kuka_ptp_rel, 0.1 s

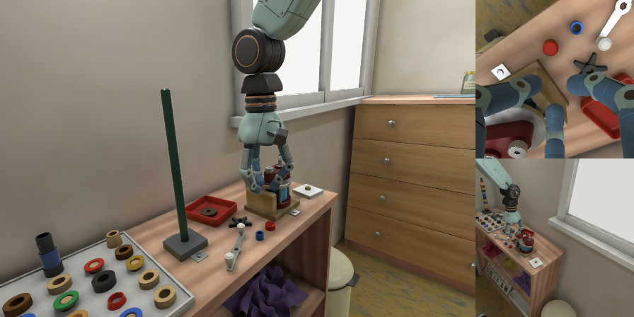R joints 14 22 107 3 41 -23, 430 -118 98, -1 -1 -100, 99 11 -1, 25, tips 0 -21 146, 18 10 145, -17 10 146. Torso joints 194. Base. Camera 302 323 289, 37 -89 -28, -93 -37 -5

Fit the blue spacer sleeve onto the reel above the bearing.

PTP_REL {A1 -1.59, A2 1.33, A3 1.07, A4 0.39, A5 -2.47, A6 -2.05}
GRIP(18.4)
SET_thumb({thumb_x 0.0, thumb_y 4.7, thumb_z -0.9})
SET_index({index_x -4.9, index_y -3.1, index_z -2.9})
SET_middle({middle_x 3.9, middle_y -3.0, middle_z -1.9})
